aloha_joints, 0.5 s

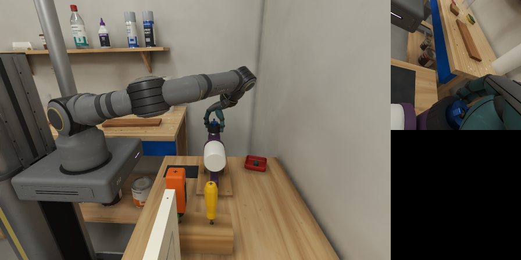R joints 21 76 84 66 -38 93 -93, 467 194 209, 0 0 -100, -75 67 0, 56, tips 13 5 104, 18 74 105, 4 74 106. Torso joints 563. Base. Camera 452 -500 486, -8 92 -38, 100 8 -2
[0.374, 1.324, 1.469, 1.155, -0.658, 1.619, -1.626, 0.70, 0.013, 0.005, 0.104, 0.018, 0.074, 0.105, 0.004, 0.074, 0.106, 0.563, 0.000, 0.000, 0.000]

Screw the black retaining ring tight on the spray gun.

[0.372, 1.322, 1.466, 1.156, -0.658, 1.614, -1.622, 0.55, 0.013, 0.011, 0.104, 0.018, 0.067, 0.105, 0.004, 0.068, 0.106, 0.563, 0.000, 0.000, 0.000]
